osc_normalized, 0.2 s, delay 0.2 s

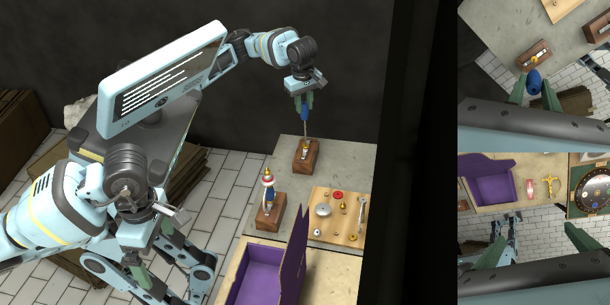R 288 -422 489, 0 0 -100, 0 -100 0, 110. L 455 370 244, 0 1 -100, -81 -59 -1, 29. Base. Camera 634 -896 1187, -26 71 -65, 96 23 -13

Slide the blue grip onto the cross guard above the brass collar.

[0.000, 0.000, 0.000, 0.000, 0.000, 0.000, -1.00, 0.000, 0.000, -0.003, 0.000, 0.000, 0.000, 0.64, 0.000, 0.000, 0.000]
